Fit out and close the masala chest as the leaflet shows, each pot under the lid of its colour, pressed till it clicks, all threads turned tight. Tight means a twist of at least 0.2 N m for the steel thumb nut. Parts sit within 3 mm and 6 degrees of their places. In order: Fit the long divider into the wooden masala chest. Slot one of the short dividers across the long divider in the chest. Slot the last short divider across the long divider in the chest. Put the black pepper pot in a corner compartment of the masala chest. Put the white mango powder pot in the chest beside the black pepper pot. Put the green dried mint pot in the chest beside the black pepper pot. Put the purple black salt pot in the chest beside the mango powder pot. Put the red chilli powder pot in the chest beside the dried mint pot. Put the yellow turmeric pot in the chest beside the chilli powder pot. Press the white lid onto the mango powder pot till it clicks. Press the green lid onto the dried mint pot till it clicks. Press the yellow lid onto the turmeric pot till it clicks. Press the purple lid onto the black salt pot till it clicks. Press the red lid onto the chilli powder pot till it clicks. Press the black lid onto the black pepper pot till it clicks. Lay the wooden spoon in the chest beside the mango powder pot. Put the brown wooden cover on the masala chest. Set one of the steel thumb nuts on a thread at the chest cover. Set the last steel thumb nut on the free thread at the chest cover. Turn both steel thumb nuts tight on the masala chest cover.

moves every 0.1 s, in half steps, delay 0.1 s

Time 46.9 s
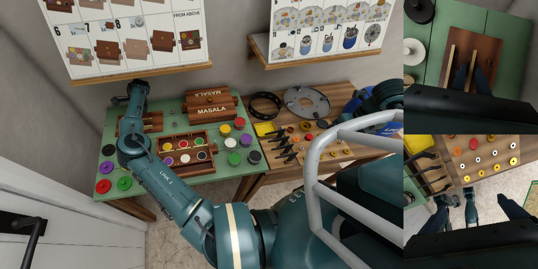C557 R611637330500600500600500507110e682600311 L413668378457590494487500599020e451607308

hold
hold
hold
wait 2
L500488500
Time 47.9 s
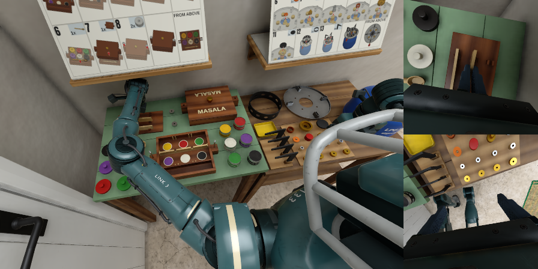C557 R611637330500600500600500506110e682600311 L413661375456590498494500600005e448605304

L527484424500546500500
L542494424500554500500
L556494431499556498500
L572494443498556499500
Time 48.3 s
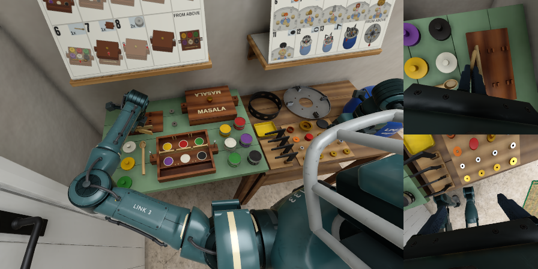C557 R611637330500600500600500507110e682600311 L421658360458590514529499596005e435604281

L586496456498558501500
L596496472500556500500
L602498485499552498500
L606498492498550499500
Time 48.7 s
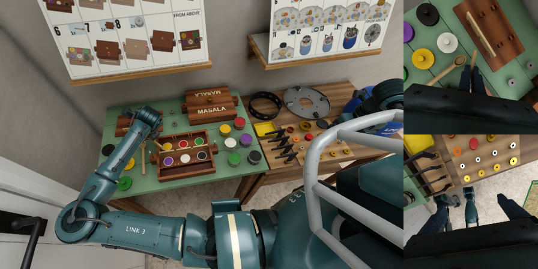C557 R611637330500600500600500506110e682600311 L440656351467590530566499576005e431610266

L606500494498548501500
L609498496500548500500e504486515
L608498494499548498500e506482521
L604498493499548498500e506482523
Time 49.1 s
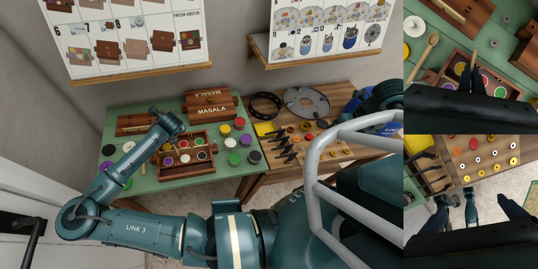C557 R611637330500600500600500507110e682600311 L463656350479590539588500547005e431609267

L600500494499546498500
L573508495499534498500
L543522497499518498500
L518520499500508500500
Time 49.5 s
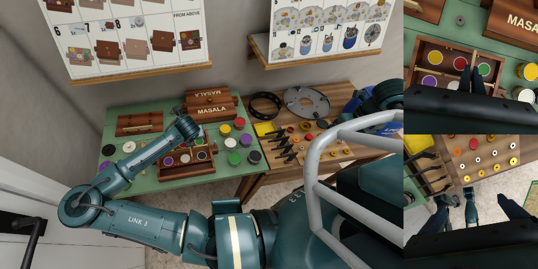C557 R611637330500600500600500506110e682600311 L481657349491590543598500520005e433605272

hold
hold
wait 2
L500500500499500498500
L500504500498500492500
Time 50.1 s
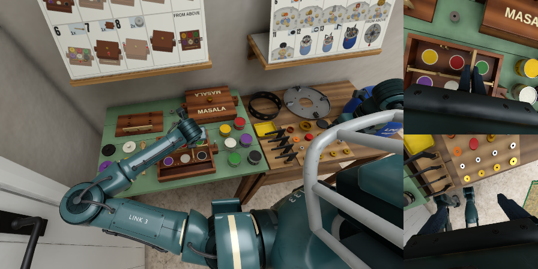C557 R611637330500600500600500507110e682600311 L483659349492590543598500518005e433605274

L500508500497500482500
L500510500497498482500
L500508500497500490500
L500508500
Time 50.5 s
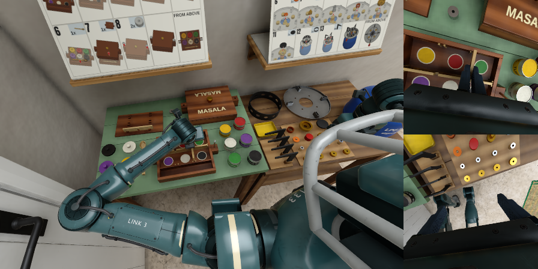C557 R611637330500600500600500507110e682600311 L483660349501591541598491518005e432607271

L499506504
L499504504502498501500
L499504502507498502500
L498506501509500502500
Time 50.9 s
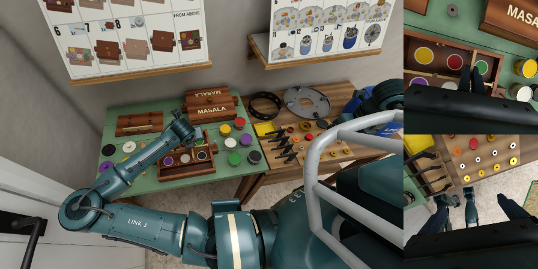C557 R611637330500600500600500506110e682600311 L483661349502591541598490518005e432608271

L494504502506500500500
L492504500
L490504501
L494504500499500504500
